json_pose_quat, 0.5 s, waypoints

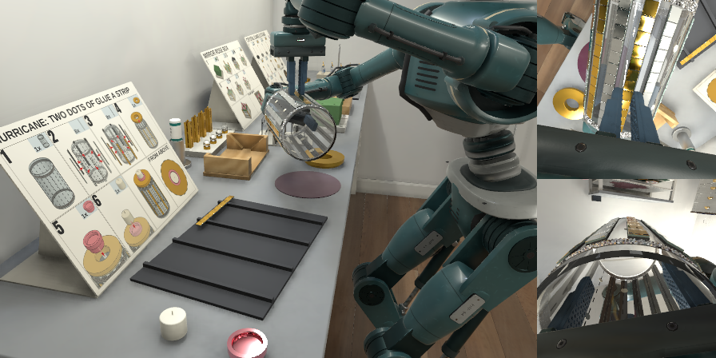R 389 -23 186, -25 97 -1, -92 -24 -31, 82. L 387 -19 258, 0 0 -100, 97 25 0, 11. Base. Camera 397 949 459, 5 -92 -40, -100 -5 0
{"right": {"position": [0.389, -0.023, 0.186], "rotation": [0.513, -0.625, 0.341, 0.480], "gripper": 0.082}, "left": {"position": [0.387, -0.019, 0.258], "rotation": [0.000, 0.611, 0.792, -0.002], "gripper": 0.011}, "base": [0.000, 0.000, 0.000]}

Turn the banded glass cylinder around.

{"right": {"position": [0.388, -0.022, 0.189], "rotation": [0.517, -0.620, 0.339, 0.483], "gripper": 0.110}, "left": {"rotation": [0.000, 0.610, 0.792, -0.002], "gripper": 0.026}}
